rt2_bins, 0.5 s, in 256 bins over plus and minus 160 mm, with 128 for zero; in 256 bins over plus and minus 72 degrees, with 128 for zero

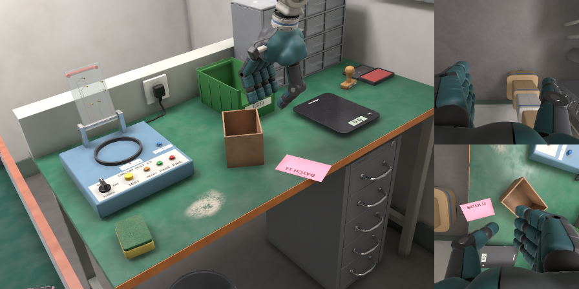R 274 -750 191, 8 -16 -98, 17 -97 17, 35, tips 0 -32 180, 43 29 184, 14 29 184, -14 29 184, -43 29 184. L 653 241 309, 0 0 -100, 0 -100 0, 156, tips 0 97 180, 43 -93 183, 14 -93 183, -14 -93 183, -43 -93 183. Camera 913 -7 678, -44 -72 -54, -82 57 -9

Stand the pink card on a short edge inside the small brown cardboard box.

0 113 159 99 142 127 68 197 128 128 128 128 128 128 128 128 128 128 128 128 128 128 128 128 128 128 128 128 128 0 128 128 128 128 128 128 128 128 128 128 128 128 128 128 128
